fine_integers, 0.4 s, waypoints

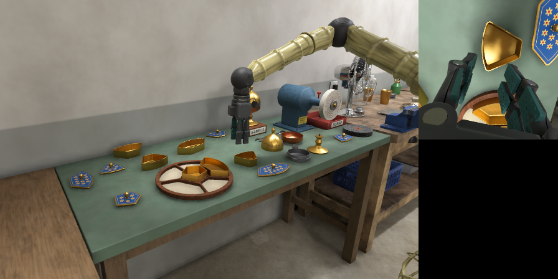R 779 -229 111, 1 1 -100, -58 81 0, 45. Base. Camera 504 831 499, 34 -88 -34, -93 -35 -1
77850,-22855,11069,-9551,29774,103,4500,0,0,0

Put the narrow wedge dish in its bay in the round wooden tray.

77048,-25180,8011,-13526,28247,-71,4501,-6,0,2
